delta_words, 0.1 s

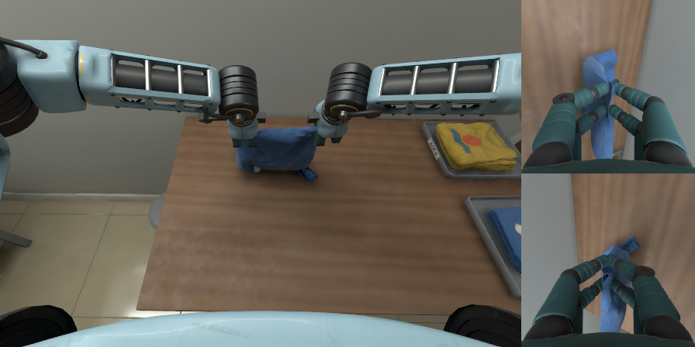R 164 449 414, 10 90 43, 4 43 -90, 0, tips 19 -5 131, 19 4 133, -19 7 130, -19 -8 130. L -39 451 412, -1 90 44, -2 -44 90, 0, tips 19 10 128, 19 -5 127, -19 -8 128, -19 8 128. Base. Head 0 57. Camera 698, 0 84 54, 100 0 0

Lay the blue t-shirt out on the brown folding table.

R down 29 near 31 tipaway 0t500528481i500458465m500465473r500536473 L right 1 down 30 near 31 tipaway 0t500479489i500528481m500532478r500469478 B500500500 E500500
